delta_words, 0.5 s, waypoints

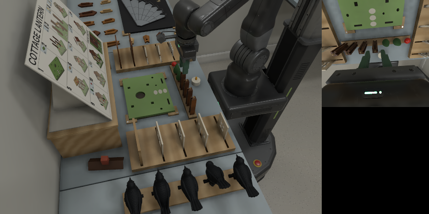R 78 635 715, 0 100 0, -22 0 98, 30. Base. Camera 763, -1 77 63, 100 2 0

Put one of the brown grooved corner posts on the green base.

R down 45 tipleft 1 B500500500
